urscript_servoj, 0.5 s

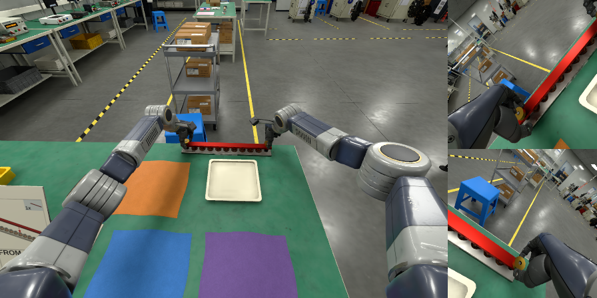R joints 18 82 -97 37 74 -46 29, 746 -189 60, 0 0 -100, 100 -2 0, 13, tips 15 28 125, 16 67 126, 7 45 69, -10 42 62, -22 41 57. L joints 10 70 -48 28 51 -53 -12, 750 157 56, 0 0 -100, -94 34 0, 22, tips 15 -21 124, 15 -72 125, 6 -43 74, -10 -40 66, -22 -39 59. Torso joints 524. Base. Head 0 43. Camera 118 0 611, 73 0 -68, 0 -100 0
servoj([0.3076, 1.4307, -1.6899, 0.6374, 1.2853, -0.7949, 0.5059]) # right
rq_move(220) # right
set_thumb([0.015, 0.028, 0.125]) # right
set_index([0.016, 0.067, 0.126]) # right
set_middle([0.007, 0.045, 0.069]) # right
set_ring([-0.010, 0.042, 0.062]) # right
set_little([-0.022, 0.041, 0.057]) # right
servoj([0.1799, 1.2278, -0.8291, 0.4868, 0.8940, -0.9324, -0.2136]) # left
rq_move(197) # left
set_thumb([0.015, -0.021, 0.124]) # left
set_index([0.015, -0.072, 0.125]) # left
set_middle([0.006, -0.043, 0.074]) # left
set_ring([-0.010, -0.040, 0.066]) # left
set_little([-0.022, -0.039, 0.059]) # left
set_torso([0.524])
set_base([0.000, 0.000, 0.0000])
set_head([0.0004, 0.7495])

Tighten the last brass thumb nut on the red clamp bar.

servoj([0.3063, 1.4310, -1.6897, 0.6362, 1.2857, -0.7960, 0.5063]) # right
rq_move(217) # right
set_thumb([0.000, 0.028, 0.125]) # right
set_index([0.029, 0.066, 0.126]) # right
set_middle([0.007, 0.045, 0.068]) # right
set_ring([-0.010, 0.042, 0.061]) # right
set_little([-0.021, -0.039, 0.058]) # left
set_base([0.000, 0.000, 0.0004])
set_head([0.0023, 0.7497])
